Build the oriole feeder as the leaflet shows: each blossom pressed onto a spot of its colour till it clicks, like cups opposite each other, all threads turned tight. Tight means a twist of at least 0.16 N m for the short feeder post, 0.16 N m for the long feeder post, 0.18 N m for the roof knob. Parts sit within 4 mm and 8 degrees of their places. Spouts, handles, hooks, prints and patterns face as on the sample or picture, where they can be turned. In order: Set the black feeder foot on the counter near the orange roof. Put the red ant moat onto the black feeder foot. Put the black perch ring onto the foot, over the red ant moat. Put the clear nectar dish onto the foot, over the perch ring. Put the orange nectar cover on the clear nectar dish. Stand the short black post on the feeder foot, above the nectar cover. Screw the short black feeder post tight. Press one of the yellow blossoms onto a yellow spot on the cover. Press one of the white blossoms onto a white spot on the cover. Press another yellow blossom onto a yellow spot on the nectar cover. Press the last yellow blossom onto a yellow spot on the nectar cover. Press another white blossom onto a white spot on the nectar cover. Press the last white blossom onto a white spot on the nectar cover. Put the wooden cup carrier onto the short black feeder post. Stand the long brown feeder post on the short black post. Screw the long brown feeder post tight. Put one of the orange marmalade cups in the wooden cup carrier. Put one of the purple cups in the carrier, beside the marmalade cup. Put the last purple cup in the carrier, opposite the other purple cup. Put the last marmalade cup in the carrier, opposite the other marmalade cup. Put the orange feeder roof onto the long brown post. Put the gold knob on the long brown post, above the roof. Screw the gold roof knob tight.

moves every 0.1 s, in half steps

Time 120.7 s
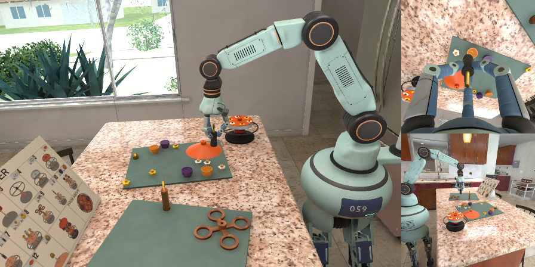C524 R506612505499600500400499500018t500482645i514508644m486508645e587524490

R539504601501430498500
R537502600504432499500
R537504600504432499500
R538504597501430498500
R538504597501432498500
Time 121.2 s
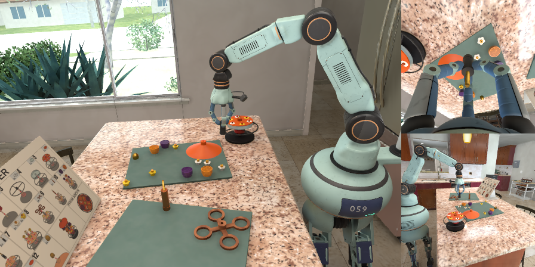C524 R516613532500600500420500439018t500482645i515508645m486508644e592522499

R537504600503432497500
R536504598504432499500i485491491
R536504598502432499500
R539504599501430498500
R538504597501432498500
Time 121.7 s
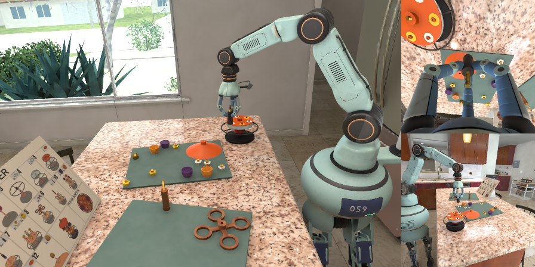C524 R526614560500600501473501404018t500482645i515508645m486508644e593523511

R539506599501430498500
R536504598501432498500
R537504595502434499500
R536504592502436499500
R530504575504446499500
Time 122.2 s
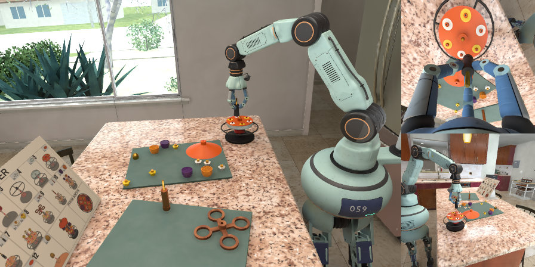C524 R536615586500600501533501406018t500482645i515508645m486508644e594527524

R519502553501462498500
R510502528501478498500
R503500512
R501500502
hold
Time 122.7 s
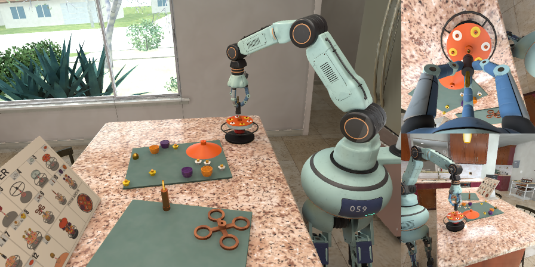C524 R538616591501600502546501411018t500482645i515508645m486508644e594529529

hold
hold
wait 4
R506506507501500502500
R512514511
R509518510
